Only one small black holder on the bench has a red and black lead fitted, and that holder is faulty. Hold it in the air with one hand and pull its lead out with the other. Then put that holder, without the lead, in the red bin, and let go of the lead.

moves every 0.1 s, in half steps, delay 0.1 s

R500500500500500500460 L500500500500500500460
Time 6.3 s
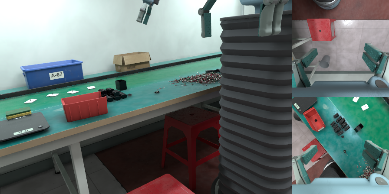C516 R496488523457590503512502599120e548445574 L540504358500600500553500415120e588465388

R504518499504496499460e498518499 L500500500500488500460
R509548502512490497460e495546497 L500500500500470500460
R513574503517484494460e494576493 L500500500500446500460
R517592504519480494460e503602485 L500500500500422500460
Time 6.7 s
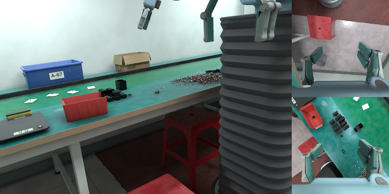C516 R497495523458590506506496600087e547450574 L540504358500600500566500425087e588465388

R522596505521480493460 L500500500500412500463
R527600508521480493500 L502500500500408500500
R528596508521480493500 L500498500500408500500
R533596509521480493500 L502500500500410500500
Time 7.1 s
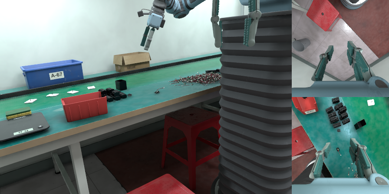C516 R501517525461591513490482598044e550473570 L540504358500600500598500483040e588465388

R533594509521482491500 L502500500500410500500
R535598508521480491500 L500500500500406500500
R536596506521480493500 L500500500500408500500
R536596506521480493500 L500500500500408500500
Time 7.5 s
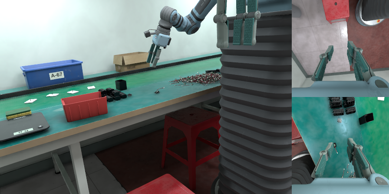C516 R508538527464591521475469592040e562495563 L540504358500600500587500549040e588465388

R534584505519482494500 L502500500500420500500
R530564503515486494500 L500498500500438500500
R519536502509492496500 L500500500500464500500
L500500500500486500500
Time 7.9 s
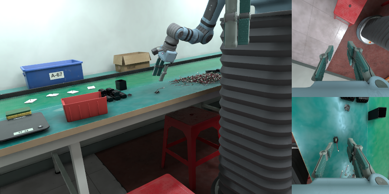C516 R514554528465589528463459583040e576508554 L540504358500600500549499587040e588465388

R500502500
hold
R500500500500500500478
R500512500
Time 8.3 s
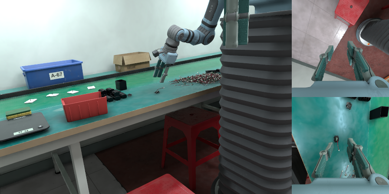C516 R514555528465589529462459583040e578509552 L540504358500600500547499588040e588465388

R498530500
R495540503500500502500
R493542506
R492538508
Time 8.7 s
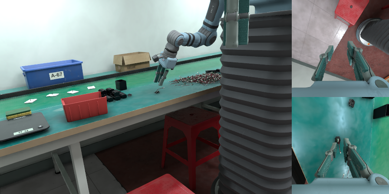C516 R513562528465589529462458583018e580511550 L540504358500600500547500588040e588465388

R490532509
R491524506
R493518506
R497512505
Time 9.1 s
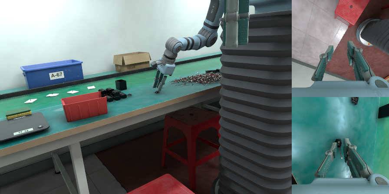C516 R511568530465589529462458583018e580512548 L540504358500600500547500588040e588465388

R499504502
hold
R500500500500500500482
hold
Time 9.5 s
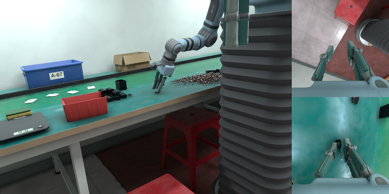C516 R511569530465589529462458583018e580512548 L540504358500600500547499588040e588465388

hold
hold
hold
hold
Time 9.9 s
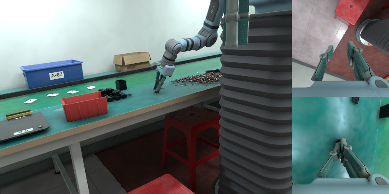C516 R511570530465589529462458583001e580512548 L540504358500600500547499588040e588465388

R500486500498502500500
R500472498495504503500
R498466490487508507500
R495466479478514511500
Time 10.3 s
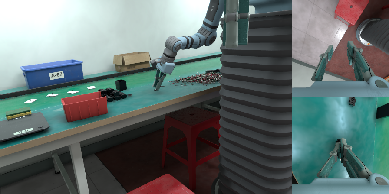C516 R511566530464589527465460585000e579511550 L540504358500600500547499588040e588465388

R494464466472518513500
R493464459470518511500
R490466447469516509500
R488468439469516509500 L500500502
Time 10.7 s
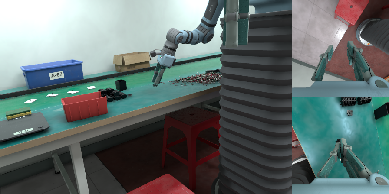C516 R510558522458590514479476595000e578508555 L540504358500600500547499588040e588465388

R487468433469518507500 L494504508505496503500
R487468427468516505500 L489510513512492507500
R488470421466516504500 L482514521517488510500
R487472415466516502500 L478518528521486512500
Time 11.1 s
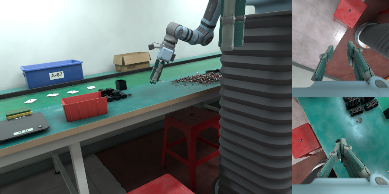C516 R507551507455589498493498600000e576510550 L538505360497600506543496590040e589465388

R486476413469516497500 L476518530524486513500
R487476409470516495500 L476516530524486513500
R488478404469516491500 L478516530525486513500
R488478402469516489500 L478514530526486515500
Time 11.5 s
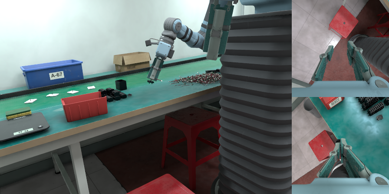C516 R504545487457589483506521598000e573515535 L533509367487597522534484593040e590466387

R489478398470516486500 L477514532526486515500
R491480397474516484500 L479514532524486513500
R493480399475516479500 L479514532524484513500
R493480399477514479500 L479514532525484513500
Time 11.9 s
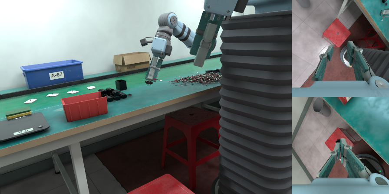C516 R502541465464589470522539590000e568517515 L528512374474590536527470592040e591470386

R493480399480514476500 L479514532525486513500
R495480399482516473500 L478512530525486513500
R497480400482516473500 L478512530525486513500
R499478398484514473500 L479512532525486513500
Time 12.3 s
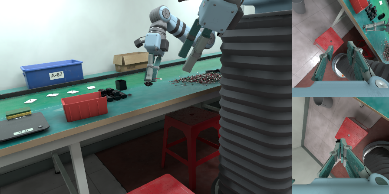C516 R501537443478589461540545580000e561511497 L523515380462579548520456587040e594476387

R502478401485514473500 L481510531525486513500
R504478401485516471500 L481510533525484513500
R506476400485516471500 L481510531525484513500
R507476406487516472500 L481510531524486513500
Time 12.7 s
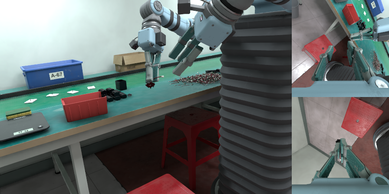C516 R502532420493588454558541570000e554500482 L518518387450565557515442580040e596482388

R507478424491514478500 L485508524519488510500
R506484447492510483500 L490504517514492507500
R504492472 L496502509509496504500
hold
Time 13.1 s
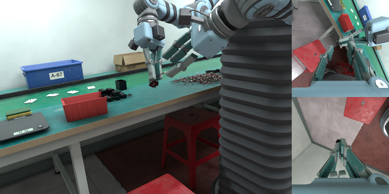C516 R503528405503586449570535563000e548488473 L515519392442554560513433573040e599488391

L500500502
hold
hold
hold
R505498505 L498506511500506502482
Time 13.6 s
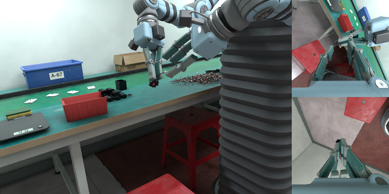C516 R503528405503586448570535562000e548487473 L515519392441554561513432572040e599488391

R510494508 L495510522503512503500
R512494509 L494510526503510503500
R510494510500500498500 L494508528
R508498506 L493510522
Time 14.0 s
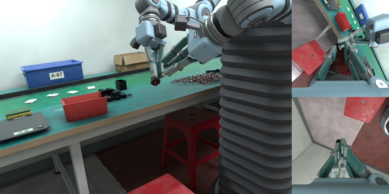C516 R505527407502586449570536562000e550490473 L514521396444551565519431570022e597485391

L493510514
R500500500 L496504507
hold
L500500500
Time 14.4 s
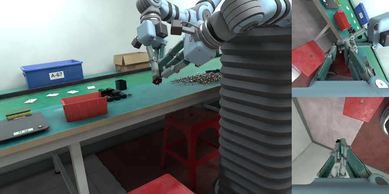C516 R506527408503586448570535562000e550491474 L513523399444551565519432570022e596486393

L500500500500500500478
hold
hold
hold
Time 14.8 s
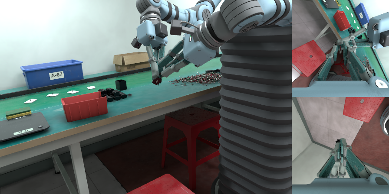C516 R506527408503586448570535562000e550490474 L513523399444551565519432570008e596486393

hold
hold
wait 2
R500500500500500500532
hold
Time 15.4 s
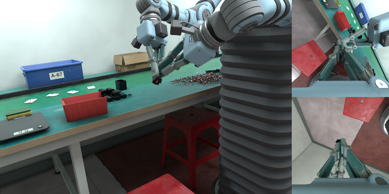C516 R506527408503586448570535562000e550491474 L513523399444551565519432570003e596486393

hold
hold
hold
hold
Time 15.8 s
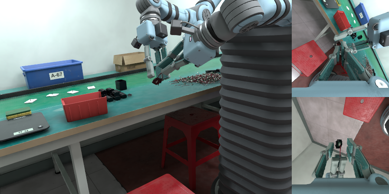C516 R506527407503586448570535562038e550490474 L513523399444551565519432570003e596486393

R502502500494504501500
R501506498482512502500
R501508498474516504500
R501508498472518504500
R501510498470518505500
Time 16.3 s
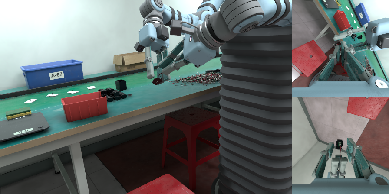C516 R506528407497579439574543552038e554497477 L513523399444551565519431570003e596486393

R501510496470518503500
R501508494470518503500
R501508494472518504500
R501506496478514503500
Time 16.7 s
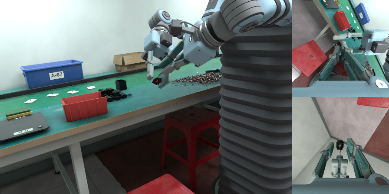C516 R506530406486564425578553531038e562506483 L513523399444551565519432570003e596486393

R501504498488506503500
hold
R500500500500500500500
R500498500500500500462
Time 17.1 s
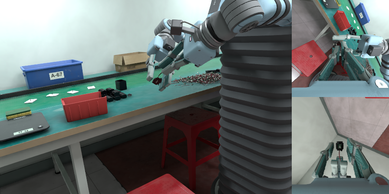C516 R506531405480556419579558520038e566509486 L513523399444551565519432570003e596486393

R500498500500500500500
hold
hold
hold
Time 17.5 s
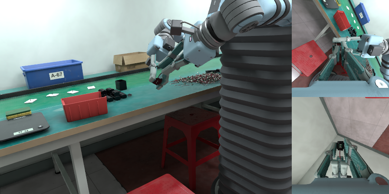C516 R506531405480556419579558520020e566509486 L513523399444552565519431570003e596486393

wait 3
L501496504
L502494508
L503492512
L504488516
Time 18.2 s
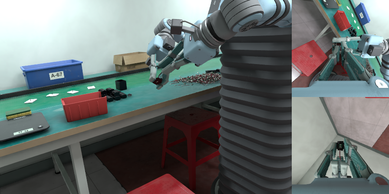C516 R506531405481556419579557520020e566509486 L513523400444552565519432571003e596487394

L504488518
L506490515
R500500500 L507490513
L507488511
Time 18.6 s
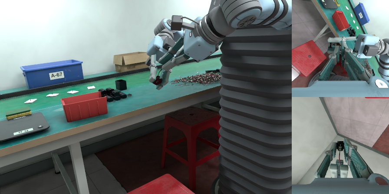C516 R506531405480556419579557521020e566509486 L514520403444552565519432571003e598491396

L505490511
L504492509
L503494503
hold
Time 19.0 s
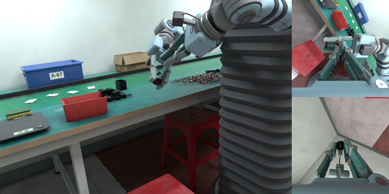C516 R506531405480556419579557521020e566509486 L515518405444552565519432571003e599493398

hold
R488510511
R477520524502498501500
R467516536514494507500 L500500502
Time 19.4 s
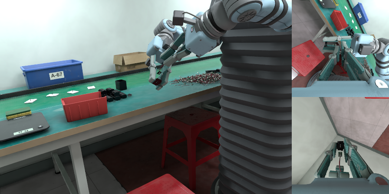C516 R505532406480556419579557521020e565509487 L515518405444551565519431570003e599493398

R461506544525490513500
R459500546530486516500
R456496549531484518500
R456490549530486516500
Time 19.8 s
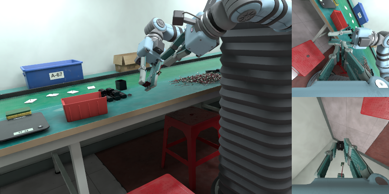C516 R497534415481566427572560535020e557506489 L515518405444551565519432570003e599493398

R456486549531486518500
R454484552531486519500
R452482552529484518500
R451478554529484520500
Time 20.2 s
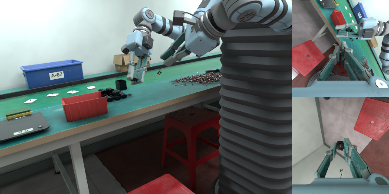C516 R487531426479578441559558556020e549501491 L515518405444551565519432570003e599493398

R451476554527484520500
R453476554527484520500
R451472556528484522500
R451472554525484521500
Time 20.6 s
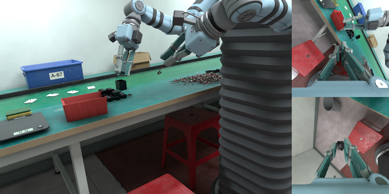C516 R476526438473585455542552574020e541495492 L515518405444551565519432570003e599493398

R449470557527482520500
R449468557527482520500
R452468558527482520500
R453468556527482518500
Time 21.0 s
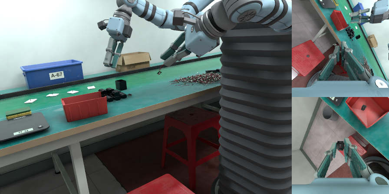C516 R465520450465588468523541588020e536489495 L515518405444551565519432570003e599493398

R451466556529482518500
R453466556529484518500
R453464556529484518500
R454464558529482518500
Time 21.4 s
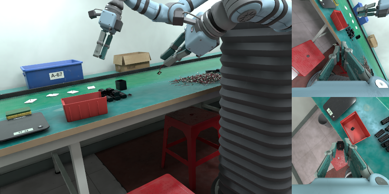C516 R454513463457588481506524597020e531483497 L515518405444551565519432570003e599493398

R457466555526482516500
R465472545522486515500
R475480533517490510500
R487490515510496506500
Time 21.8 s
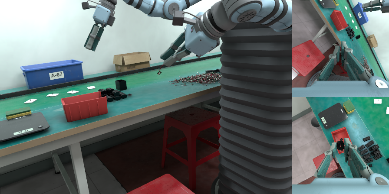C516 R445506474449585491491505599020e527477500 L515518405444551565519432570003e599493398

R497496505
hold
hold
hold
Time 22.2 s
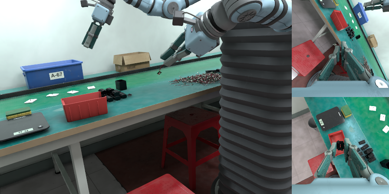C516 R443504476446584494489500599020e527477500 L515518405444551565519432570003e599493398

R500506500 L500506500
R500516500e500514500 L500516500e500514500
R500528498e500530500 L500526500e500530500
R500538498e500540500 L500536500e500542500
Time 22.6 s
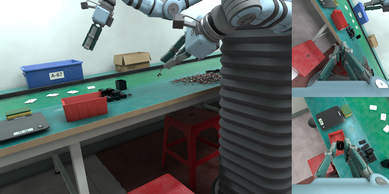C516 R443507476447584494489500599020e527478500 L515521405444552565519432570003e599494398

R500544500e500544500 L500546500e500544500
R500548500e500544502 L500550500e500542500
R500544500e500542500 L500544500e500540500
R500538500e500540500 L500538500e500540500
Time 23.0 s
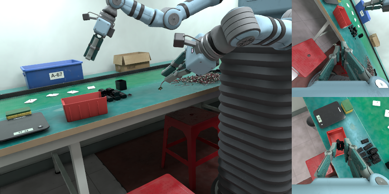C516 R443518476447584494489500599020e527487500 L515531405444551565519431570003e599503398

R502536500e500540500 L500538500e500540500
R502540500e500542500 L502540500e500540500
R500538500e500538500 L500536500e500538500
R500540500e500538500 L500540500e500538500
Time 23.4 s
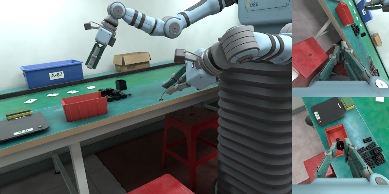C516 R443526476446584494489500599020e527496500 L515540405444551565519432570003e599512398

R500536502e500538500 L500538500e500538500
R500538502e500540500 L500538500e500540500
R500538500e500540500 L502538500e500540500
R500536500e500538500 L502536500e500540500
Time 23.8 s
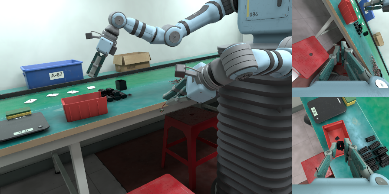C516 R443535476446584494489500599020e527505500 L515548405444551565519432570003e599521398

R500536500e500538500 L500536500e500538500
R502538500e500540500 L500540500e500538500
R502536500e500538500 L500538500e500538500
R500538500e500538500 L500538500e500538500
